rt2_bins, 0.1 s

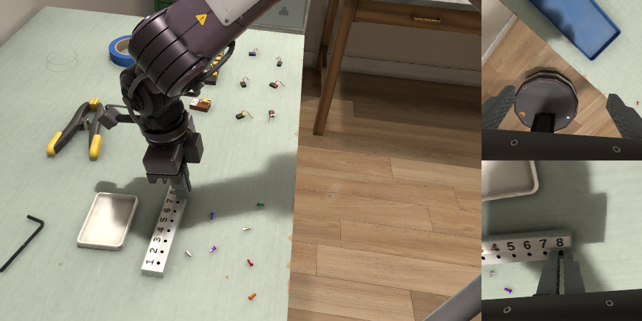R 421 -532 30, -11 8 -99, -61 -80 0, 5. L 522 -84 228, 0 0 -100, 0 -100 0, 110. Camera 569 -122 545, -37 -59 -72, -87 49 5

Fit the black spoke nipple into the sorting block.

0 128 128 128 128 128 128 234 128 128 128 128 128 128 0
